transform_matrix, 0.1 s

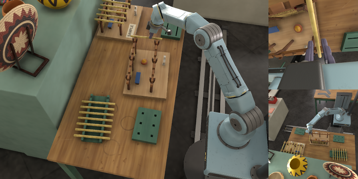R 567 -472 181, 21 1 -98, 6 -100 0, 21. Base. Camera 453 585 1294, 11 -52 -85, -98 -19 0
matrix: 0.975 0.059 0.214 0.567 0.058 -0.998 0.011 -0.472 0.215 0.001 -0.977 0.181; gripper: 0.021
base: 0.000 0.000 0.000

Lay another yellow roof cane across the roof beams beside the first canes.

matrix: 0.978 0.068 0.198 0.581 0.067 -0.998 0.010 -0.439 0.198 0.004 -0.980 0.208
